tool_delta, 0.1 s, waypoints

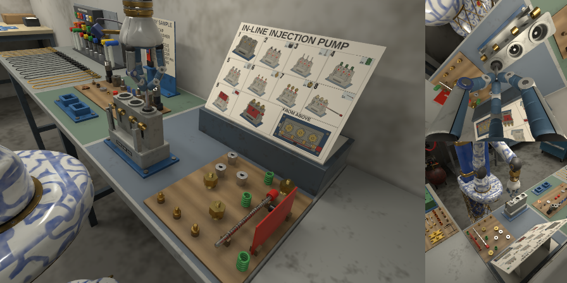R -150 204 559, 1 100 0, 42 0 91, 4, tips 0 -10 146, 9 6 146, -9 5 146. Base. Camera 1237, 4 54 84, 100 -7 0

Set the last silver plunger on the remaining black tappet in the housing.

R500501525500500500496t500506497i492495495m508495495 B500500500
